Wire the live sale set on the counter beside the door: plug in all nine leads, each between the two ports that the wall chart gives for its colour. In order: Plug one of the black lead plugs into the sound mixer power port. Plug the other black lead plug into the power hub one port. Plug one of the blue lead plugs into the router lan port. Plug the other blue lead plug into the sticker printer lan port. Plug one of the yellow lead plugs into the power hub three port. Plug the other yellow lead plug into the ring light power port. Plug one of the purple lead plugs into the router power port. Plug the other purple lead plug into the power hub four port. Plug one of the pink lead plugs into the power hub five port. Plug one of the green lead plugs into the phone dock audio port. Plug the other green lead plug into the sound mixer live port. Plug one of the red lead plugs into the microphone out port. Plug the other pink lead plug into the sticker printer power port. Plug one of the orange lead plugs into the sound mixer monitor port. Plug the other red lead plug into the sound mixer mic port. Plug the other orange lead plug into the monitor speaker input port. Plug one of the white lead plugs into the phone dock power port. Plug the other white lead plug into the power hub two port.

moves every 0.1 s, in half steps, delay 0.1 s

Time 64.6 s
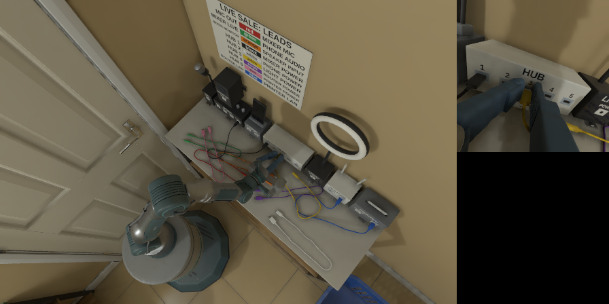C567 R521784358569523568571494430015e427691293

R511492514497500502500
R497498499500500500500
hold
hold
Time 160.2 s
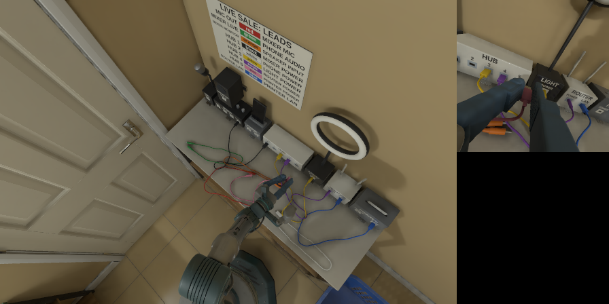C567 R527776329569524568571489431015e462680238

R528538543502500499500
R521516518
hold
hold
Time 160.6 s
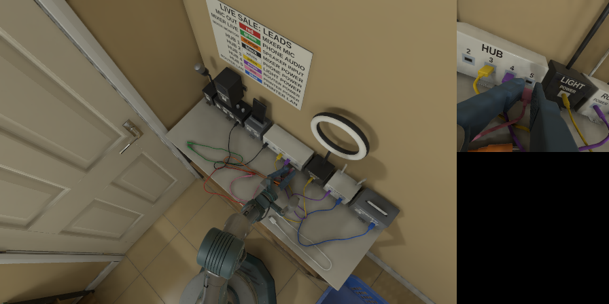C567 R532785339568522569572490432015e469688252

hold
hold
hold
R501496497
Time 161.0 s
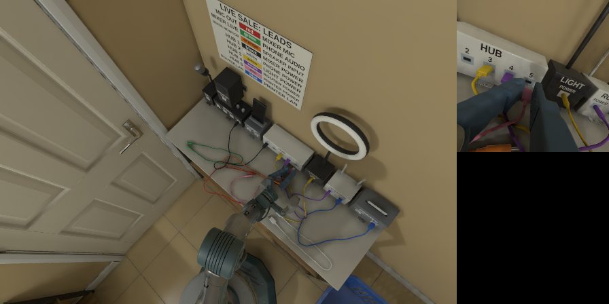C567 R532785339568522569572490432015e469688252

hold
R501496497
hold
hold
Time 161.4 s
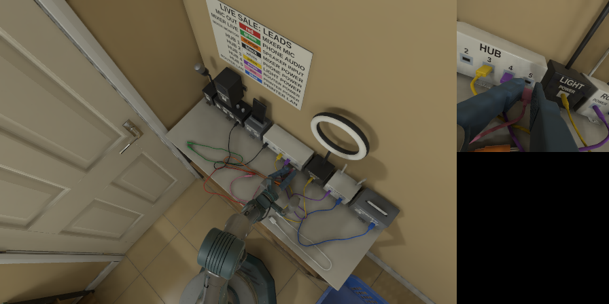C567 R532785339568522569572490432015e469688252

hold
R505500509
R513500519501500502500
R513500519
R508498510
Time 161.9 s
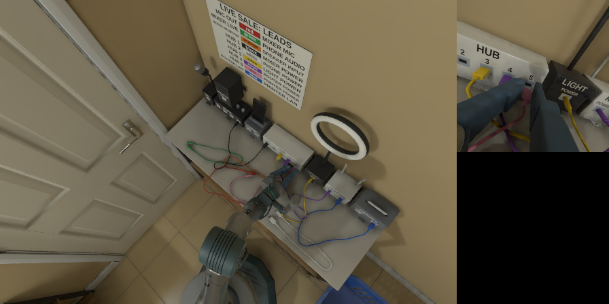C567 R534785341568523569572491432015e470689253

R504498505
R507498506
R507498508507500495500
R507496506511500489500
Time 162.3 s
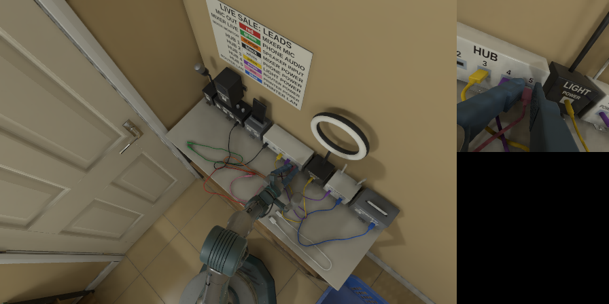C567 R535785343568522570573491432015e471689254

R507496506
hold
hold
R508494506507500494500
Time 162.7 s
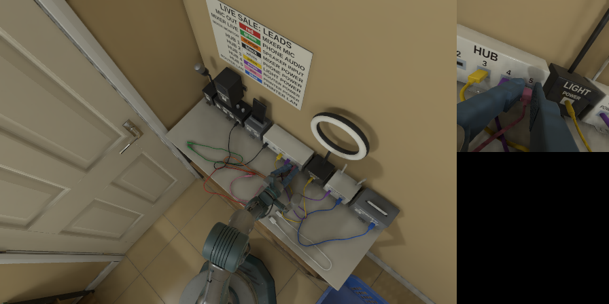C567 R535785343569517571572491432015e472691256

R508494508510500491500
R508492508508500492500
hold
hold
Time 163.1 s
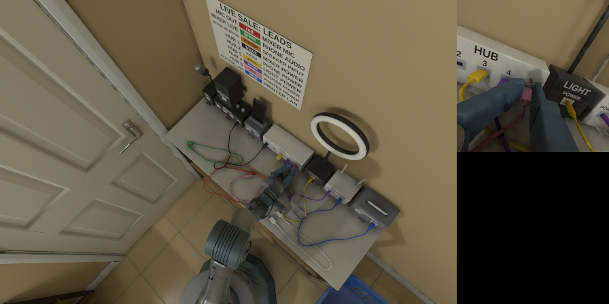C567 R535786343569512571572491432015e473693258

R507492505507502493500
R507490505511502491500
R508490506510500491500
R510490509
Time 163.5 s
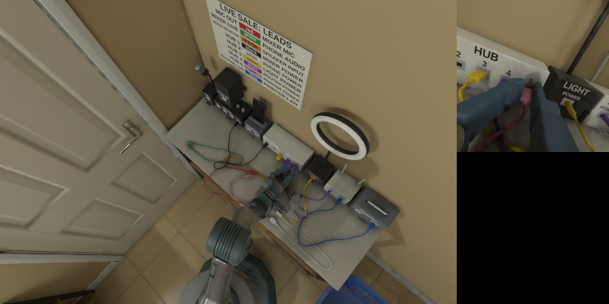C567 R536785343570508571572491431015e474695260

R513492512500502502500
R514494513495502505500
R515496513
R515496513500500500500
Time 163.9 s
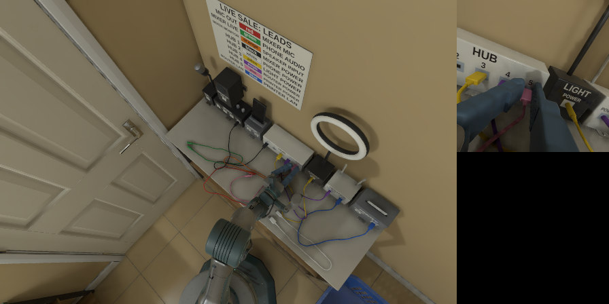C567 R536785344569511571572491432015e474694259

hold
hold
R507496505
R500496498
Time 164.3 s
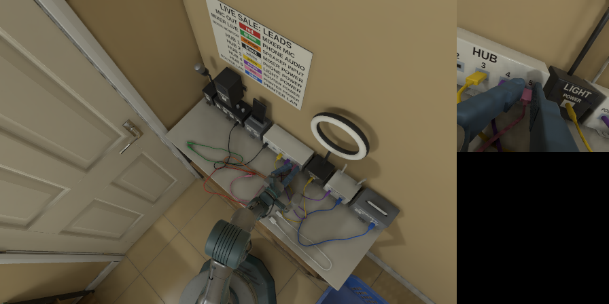C567 R536785344569512571572491432015e473694259

R500496496
hold
hold
R502496498500502500510
R504494496500502500505
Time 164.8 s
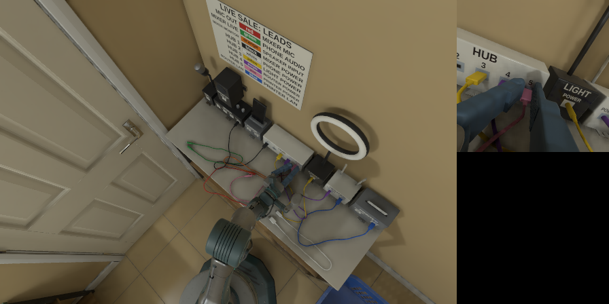C567 R536785344569511571572491431015e473693259

R499486492
R493474489
R487462487
R485456485
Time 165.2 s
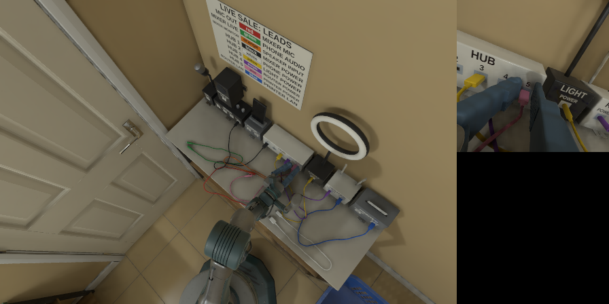C567 R536783343570511571572491431020e472692257

R485454483492502497500
R484454481484502495500
R484458480474504497500
R484466480468504497540
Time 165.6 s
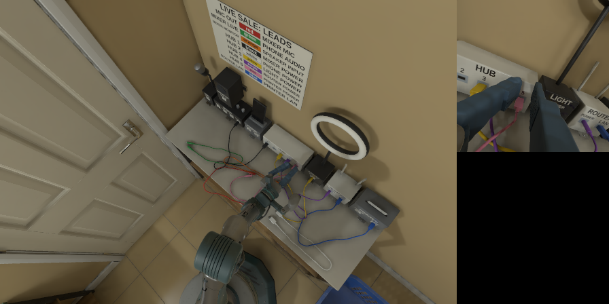C567 R533774339570514570571486431020e467685248

R481470481468500501540
R481474479468498503540
R479474479470494505540
R476476480472490507500
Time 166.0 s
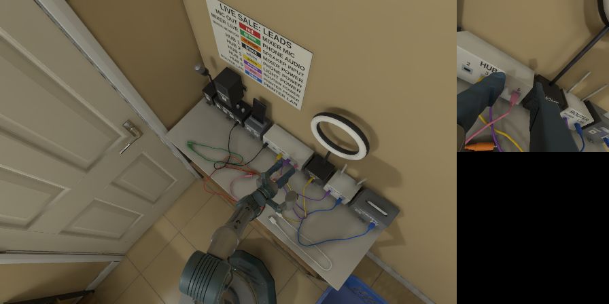C567 R529768335571528564570470435060e460678235

R476478478476486510500
R476480478478484512500
R474480478478482512500
R472478478480478512500
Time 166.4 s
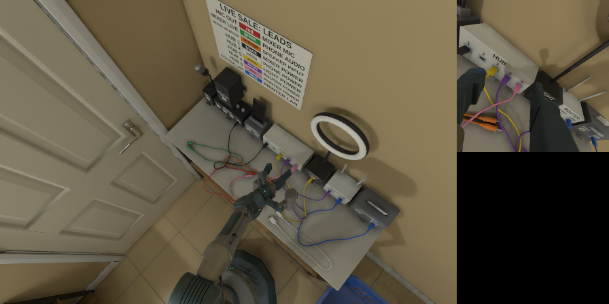C567 R524764331563544564578463449074e455674223

R468478478486472514500
R467480475488468514500
R465482474489466513500
R466482475493466511500
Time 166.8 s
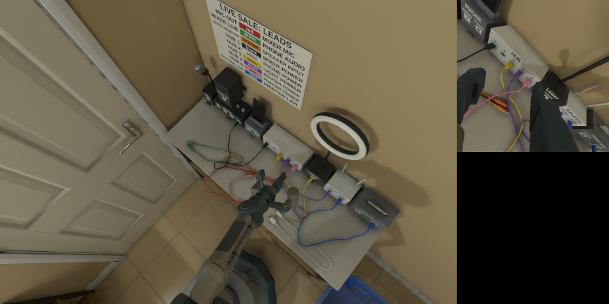C567 R518760327546557568589466469074e451673211

R467484476495464511500
R465484476496464512500
R466486477496462511500
R466486477497462512500
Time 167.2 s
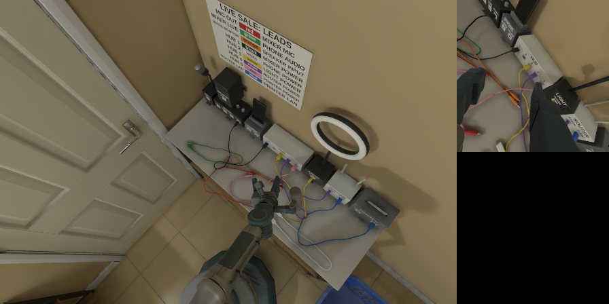C567 R511756322523563574596472494074e448672205

R469490478498462512500
R469494479502462513500
R472496480503460514500
R473498481504460515500
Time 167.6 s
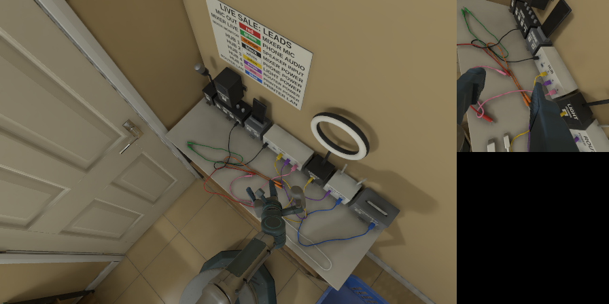C567 R504754317496565576596480521074e449672205

R476506485504462518500
R481510489506466517500
R490508493504480512500
hold
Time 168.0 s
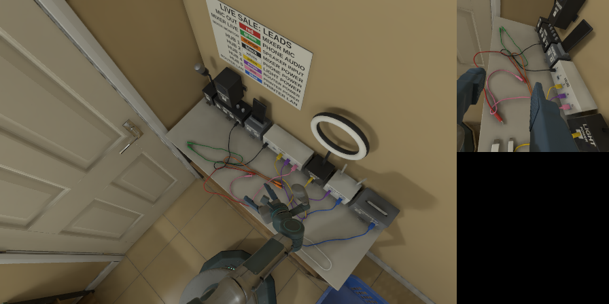C567 R499755314469560574588490546074e456673211

hold
R497498498500500500500
B500501500
B503509500
